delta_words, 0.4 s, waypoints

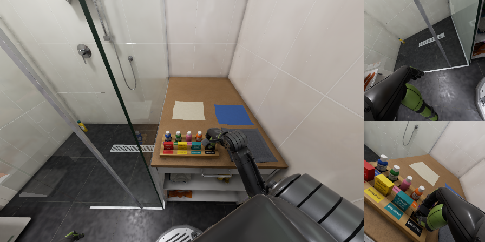R 144 520 403, -9 99 14, -14 -15 98, 16, tips 15 27 124, 21 58 126, 5 57 125, -13 53 122, -28 55 110. L -403 696 4, 7 99 -15, 45 -17 -88, 96, tips 15 12 123, 21 -106 124, 4 -106 125, -13 -107 122, -28 -104 102. Base. Head -27 42. Camera 1420, 0 67 74, 100 0 0

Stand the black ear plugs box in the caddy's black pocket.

R down 2 away 1 tipaway 0 close 15t499510498i499492497m500499499r500498499l500500500 L right 0 tipaway 0 B500500500 E499500
